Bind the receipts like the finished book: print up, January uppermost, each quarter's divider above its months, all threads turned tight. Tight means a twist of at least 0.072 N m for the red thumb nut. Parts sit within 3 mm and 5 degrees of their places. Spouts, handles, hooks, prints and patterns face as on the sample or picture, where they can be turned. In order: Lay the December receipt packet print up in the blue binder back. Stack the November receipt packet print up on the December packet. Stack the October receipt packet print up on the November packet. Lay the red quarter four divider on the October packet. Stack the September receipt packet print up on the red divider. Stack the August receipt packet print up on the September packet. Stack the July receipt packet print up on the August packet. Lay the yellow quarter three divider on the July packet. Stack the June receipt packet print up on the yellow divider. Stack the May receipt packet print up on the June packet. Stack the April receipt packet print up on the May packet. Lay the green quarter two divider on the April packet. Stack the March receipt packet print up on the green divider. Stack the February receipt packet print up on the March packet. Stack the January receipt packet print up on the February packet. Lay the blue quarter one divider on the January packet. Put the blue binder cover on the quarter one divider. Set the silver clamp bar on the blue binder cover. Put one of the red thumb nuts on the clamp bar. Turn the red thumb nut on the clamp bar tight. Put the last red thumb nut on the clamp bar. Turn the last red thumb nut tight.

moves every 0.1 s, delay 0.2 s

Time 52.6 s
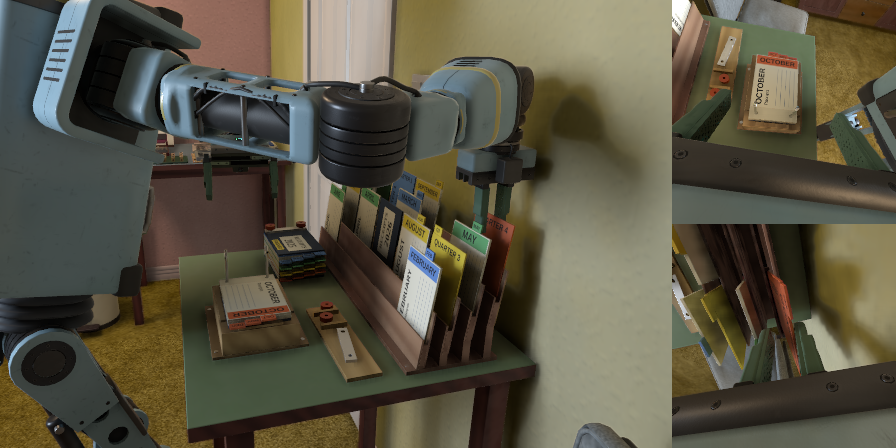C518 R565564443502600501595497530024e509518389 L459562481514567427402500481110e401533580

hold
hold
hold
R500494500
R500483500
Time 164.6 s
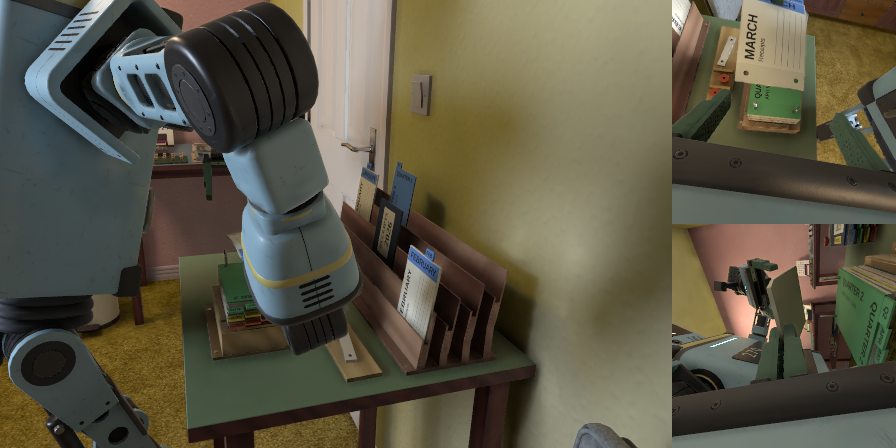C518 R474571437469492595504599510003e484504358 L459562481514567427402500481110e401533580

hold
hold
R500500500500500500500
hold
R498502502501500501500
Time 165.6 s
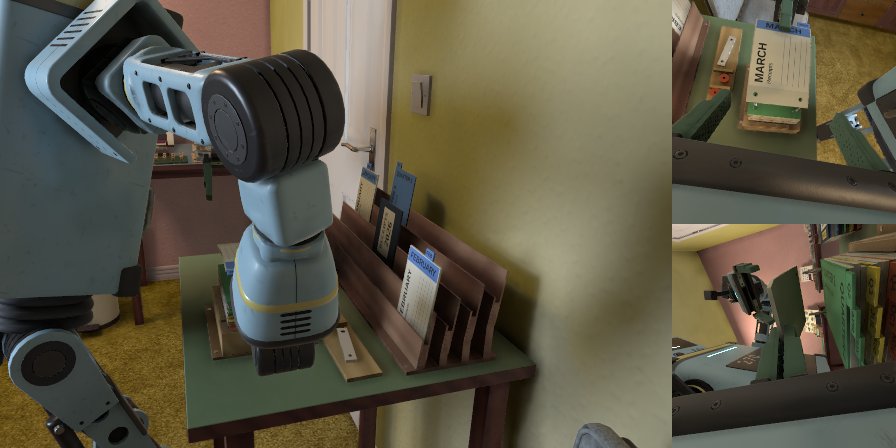C518 R470578441473489596497599510003e489512362 L459562481514567427402500481110e401533580

R499506501
R499504499
R500503500
R500503501
R501503501
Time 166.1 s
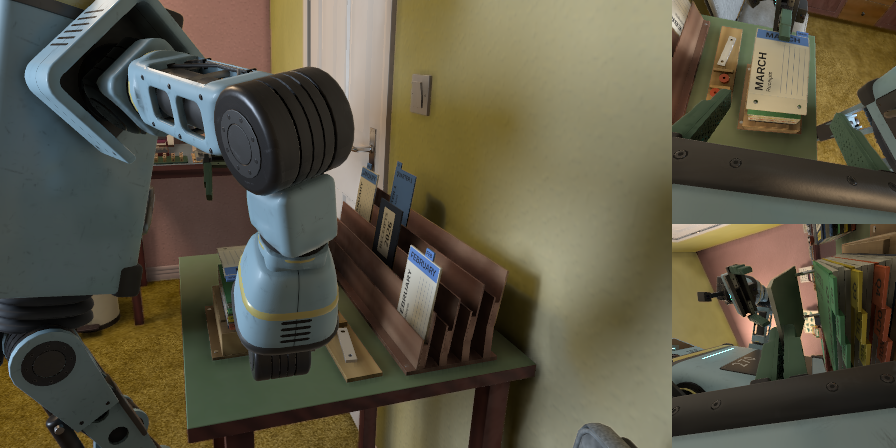C518 R470580442473489596497599510003e490514364 L459562481514567427402500481110e401533580

R502503499
R501503498
R500503498
R499505498
R499510499
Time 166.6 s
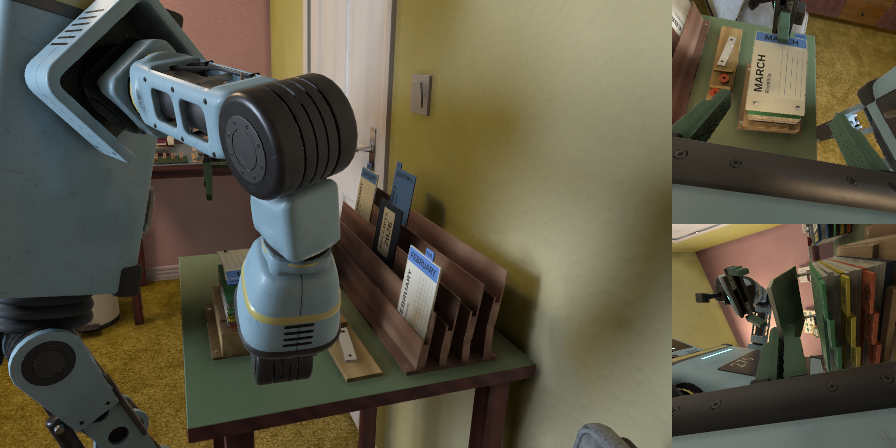C518 R470582442473490596497599510003e491515364 L459562482514567427402500481110e401533580

R499510500
R500505501
hold
hold
hold
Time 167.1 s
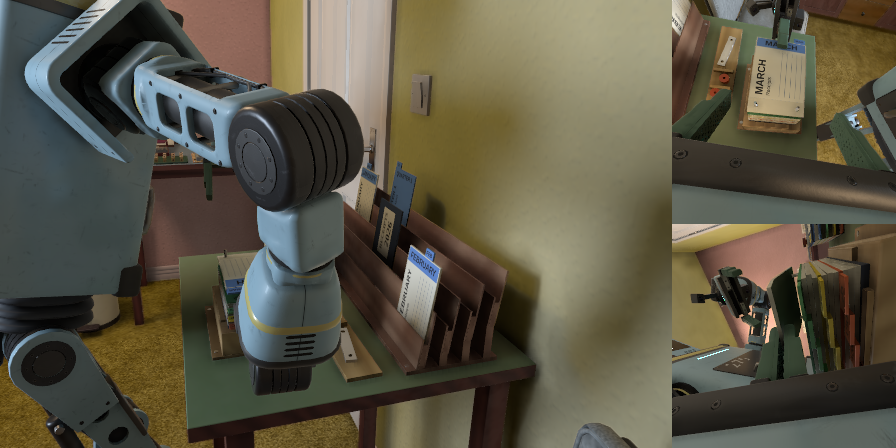C518 R470585442473489596497599510003e492519366 L459562481514567427402500481110e401533580

hold
hold
R500500501
hold
hold
hold
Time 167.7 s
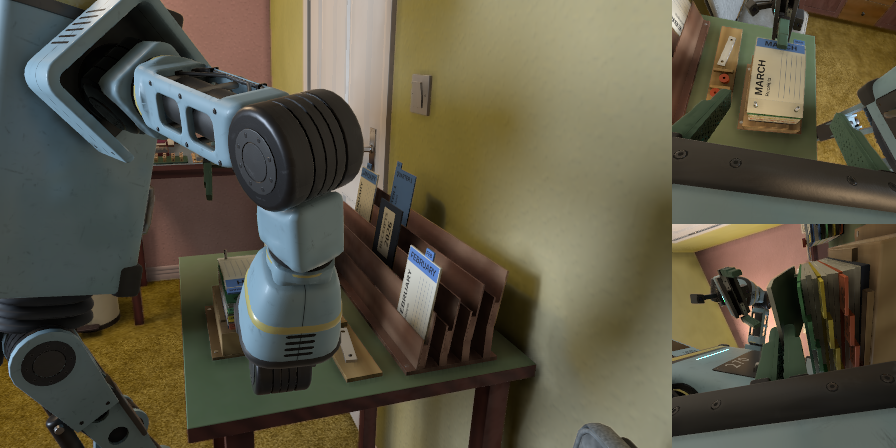C518 R470585442473490596497599510003e492519366 L459562481514567427402500481110e401533580

R500500500500500500521
hold
hold
hold
R501501500498500499500
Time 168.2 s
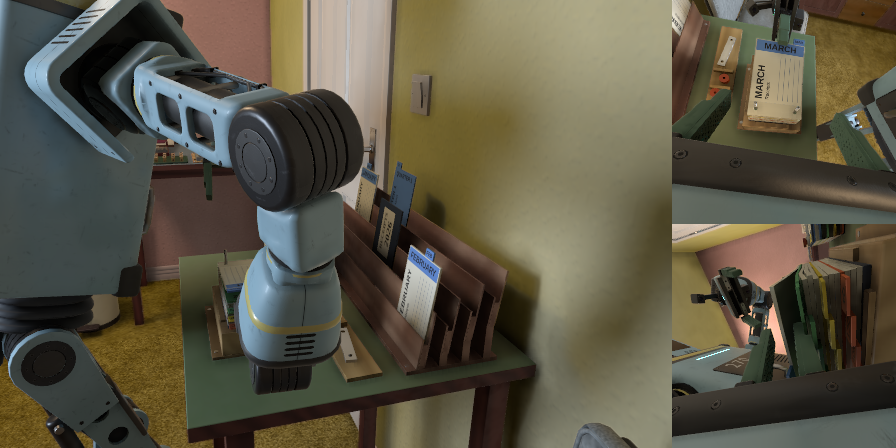C518 R470585442473489596497599510024e492518366 L459562481514567427402500481110e401533580

R501501500493500498500
R502501495491500498500
R504501486493500498500
R506500480496500498500
R508500475
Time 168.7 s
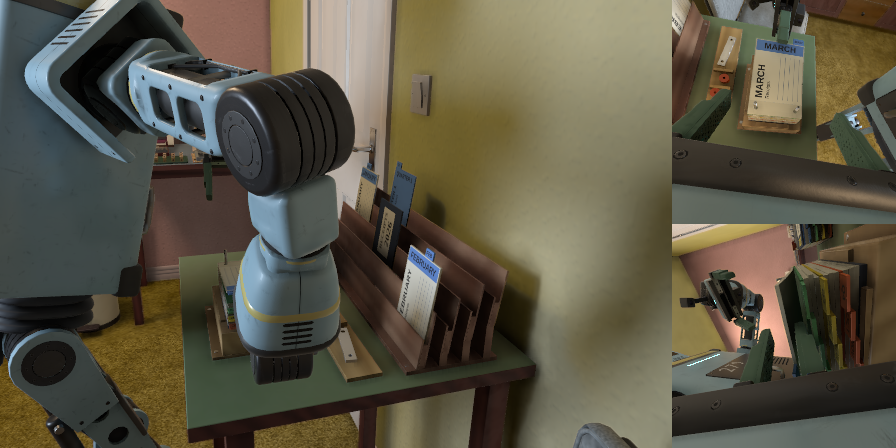C518 R471586439473500596500600500024e489513363 L459562481514567427402500481110e401533580

R511496475498498497500
R515489478496493492500
R520484484494490487500e479475486
R523484489494490486500
R524485494494490486500
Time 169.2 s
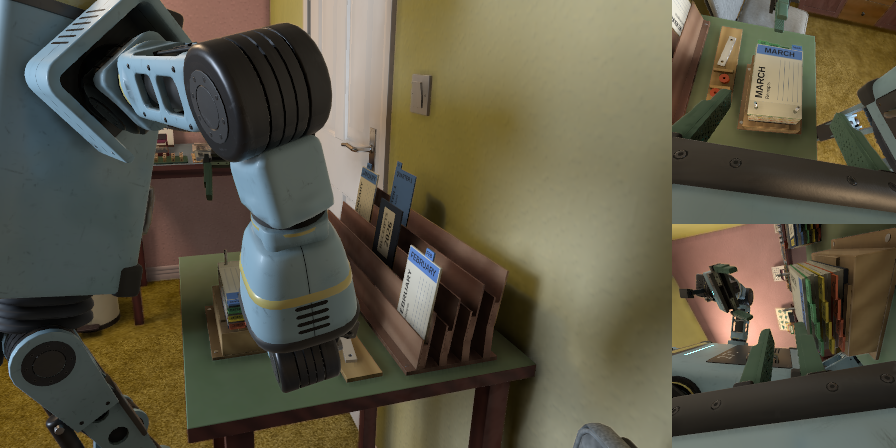C518 R478581427465511593513599493024e482503357 L459562481514567427402500481110e401533580

R525486498493489486500
R525487500493489487500
R525488501494490487500
R524489501494490487500
R523489502493489486500
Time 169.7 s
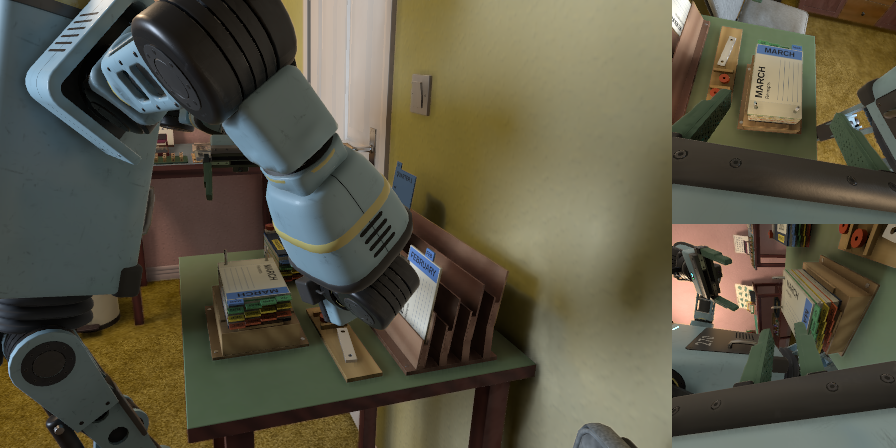C518 R491574426453533582540591487024e478496355 L459562481514567427402500481110e401533580

R521490503493489487500
R521491504494490487500
R521492504494490487500
R521492503493489487500
R520493504493489487500
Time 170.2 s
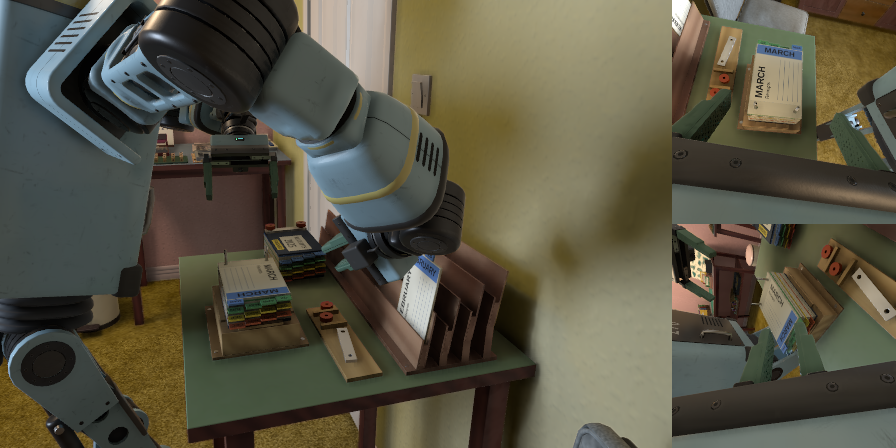C518 R504569427449555566564576486024e479494357 L459562481514567427402500481110e401533580

R519493505493489487500
R519493504493489487500
R519494504493490487500
R518495504493490487500
R518495505492489487500
